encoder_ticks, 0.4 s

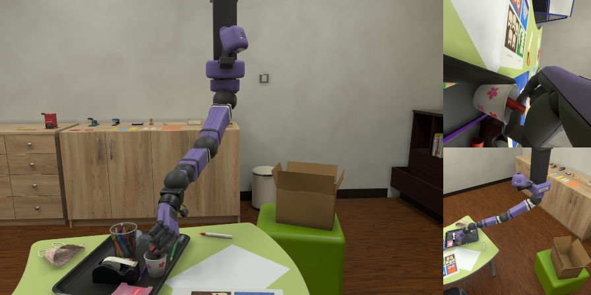R joints 17 57 33 -5 -32 -62, 805 -244 725, 40 -63 -67, 85 53 0, 0, tips 18 34 104, 19 60 105, 7 33 74, -8 29 66, -18 31 59. Torso joints 43. Base. Camera 1642 -82 1187, -98 4 -20, 4 100 -1
2240,2695,2418,1996,1690,1348,0,18,34,104,19,60,105,7,33,74,-8,29,66,-18,31,59,43,0,0,2048

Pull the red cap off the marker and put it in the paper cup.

2240,2695,2418,1996,1689,1348,3,18,30,105,18,64,105,7,32,72,-9,29,66,-17,31,59,43,0,0,2048
